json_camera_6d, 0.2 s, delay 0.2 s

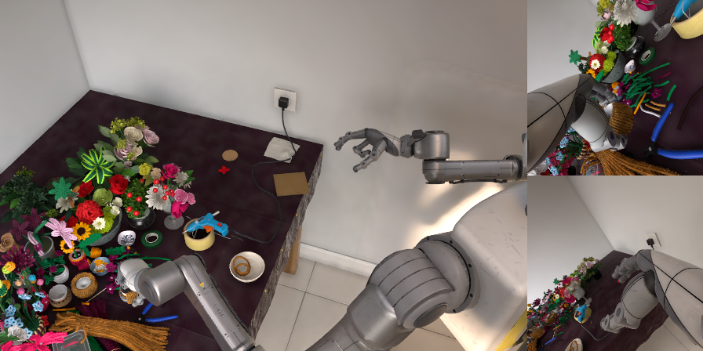R 240 -56 1353, -85 52 0, -42 -67 61, 77, tips 11 4 134, 26 98 136, 7 98 135, -11 43 71. L -341 297 1237, -37 68 63, 52 71 -48, 54, tips 13 -16 134, 26 -85 135, 7 -86 135, -12 -47 60. Camera 1176, 0 -71 -71
{"right": {"position": [0.240, -0.056, 1.353], "rotation": [-0.318, -0.519, -0.793, -0.417, -0.675, 0.609], "gripper": 0.077, "thumb": [0.011, 0.004, 0.134], "index": [0.026, 0.098, 0.136], "middle": [0.007, 0.098, 0.135], "ring": [-0.011, 0.043, 0.071]}, "left": {"position": [-0.341, 0.297, 1.237], "rotation": [0.774, -0.150, 0.615, 0.515, 0.713, -0.475], "gripper": 0.054, "thumb": [0.013, -0.016, 0.134], "index": [0.026, -0.085, 0.135], "middle": [0.007, -0.086, 0.135], "ring": [-0.012, -0.047, 0.060]}}

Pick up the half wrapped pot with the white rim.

{"right": {"position": [0.240, -0.056, 1.353], "rotation": [-0.318, -0.519, -0.793, -0.417, -0.675, 0.609], "gripper": 0.078, "thumb": [0.011, 0.004, 0.134], "index": [0.026, 0.098, 0.136], "middle": [0.007, 0.098, 0.135], "ring": [-0.011, 0.043, 0.071]}, "left": {"position": [-0.288, 0.238, 1.216], "rotation": [0.839, -0.075, 0.539, 0.402, 0.753, -0.520], "gripper": 0.039, "thumb": [0.014, -0.031, 0.132], "index": [0.025, -0.077, 0.135], "middle": [0.007, -0.078, 0.133], "ring": [-0.012, -0.047, 0.060]}}
